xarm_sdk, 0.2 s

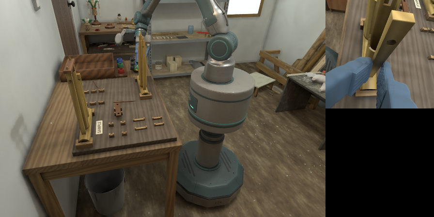R 441 -152 908, 15 66 -74, 98 -20 3, 13. Base. Camera 515 975 1356, -15 -81 -56, -98 18 2
arm.set_servo_cartesian([440.5, -152.4, 908.3, 177.8, -42.3, 80.0])
arm.set_gripper_position(124)
base.move(0.0, 0.0, 0.0)

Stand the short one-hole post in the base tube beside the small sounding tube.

arm.set_servo_cartesian([440.1, -152.3, 902.2, 177.9, -42.3, 79.9])
arm.set_gripper_position(91)
